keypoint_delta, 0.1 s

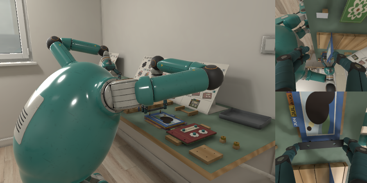R 92 328 984, -3 100 0, -85 -3 -53, 116, tips 0 -67 146, 12 67 147, -12 67 147. L -149 230 1218, 34 77 -54, 85 0 53, 62, tips 0 40 146, 12 -39 147, -12 -39 147. Base. Camera 378, 0 24 97, 100 0 0

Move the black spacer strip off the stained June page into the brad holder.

R500498500488500492513501508t500505501i500496501m500496501 L500500500504500502497500497t500500500i500500500m500500500 B500500500
